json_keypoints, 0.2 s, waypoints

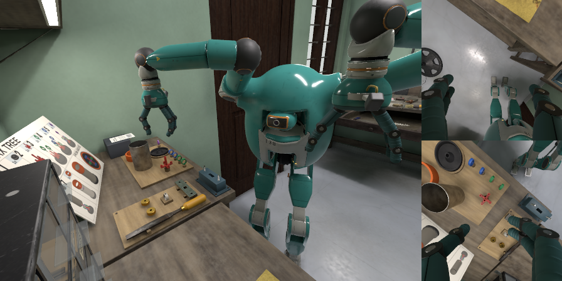R 421 -389 195, 1 0 -100, -16 99 0, 66, tips 0 -47 146, 12 36 147, -12 36 147. L 481 160 216, 0 0 -100, 0 -100 0, 126, tips 0 75 145, 12 -74 147, -12 -74 147. Base. Camera 938 59 415, -83 -41 -38, -41 91 -8
{"right": {"points": [420.3, -389.0, 315.3, 428.1, -431.1, 195.2, 413.9, -346.2, 195.3], "thumb": [0.0, -47.1, 145.8], "index": [11.5, 36.1, 146.9], "middle": [-11.5, 36.1, 146.9]}, "left": {"points": [481.5, 160.0, 336.1, 481.6, 86.8, 216.2, 481.4, 232.9, 216.0], "thumb": [0.0, 75.1, 145.4], "index": [11.5, -74.0, 146.6], "middle": [-11.5, -74.0, 146.6]}, "base": [0.0, 0.0, 0.000]}

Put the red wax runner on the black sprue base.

{"right": {"points": [403.4, -400.8, 297.3, 410.9, -436.6, 177.1, 395.5, -363.9, 177.5], "thumb": [0.0, -38.0, 145.8], "index": [11.5, 31.2, 146.9], "middle": [-11.5, 31.2, 146.9]}, "left": {"points": [481.4, 159.8, 336.0, 481.5, 86.7, 216.1, 481.3, 232.8, 216.0]}, "base": [-0.2, 0.0, 0.000]}
